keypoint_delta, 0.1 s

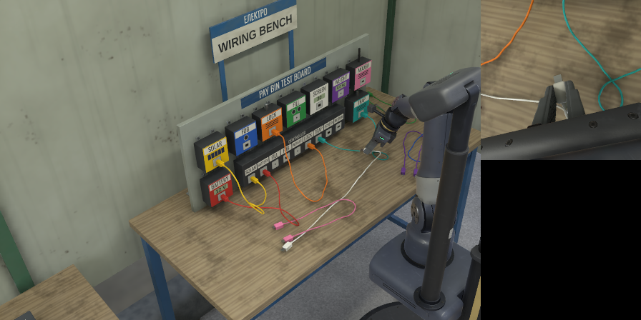R 372 1155 1615, -46 87 19, 38 0 93, 17. Base. Camera 1242, -5 58 81, 100 8 0

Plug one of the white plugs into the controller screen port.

R472498533512498536506498502 B500500500
